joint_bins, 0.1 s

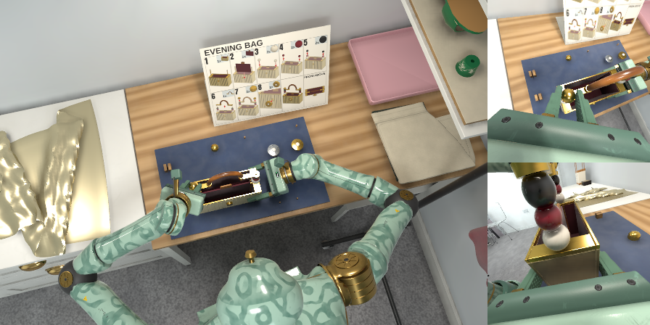R joints 48 61 -58 109 -60 44 -90, 467 -134 74, 16 93 -32, 99 -17 0, 80. L joints 91 31 -67 124 -148 101 16, 495 29 215, 47 -39 -79, -64 -77 0, 25. Torso joints 248. Base. Camera 148 23 1386, 29 -13 -95, -40 -92 0

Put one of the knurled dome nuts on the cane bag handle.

128 128 128 128 128 128 128 165 127 128 128 128 128 127 128 93 128 128 128 128
